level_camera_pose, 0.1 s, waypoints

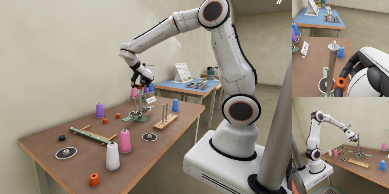R -34 204 970, -19 91 38, 88 -1 47, 13, tips 25 42 155, 25 88 156, 9 64 89, -15 61 79, -31 60 72. Base. Camera 458, 1 27 96, 100 -3 0
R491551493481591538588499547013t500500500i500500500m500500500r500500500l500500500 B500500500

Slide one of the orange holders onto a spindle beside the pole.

R485557492485591539593499537000t501510497i502491496l501499500
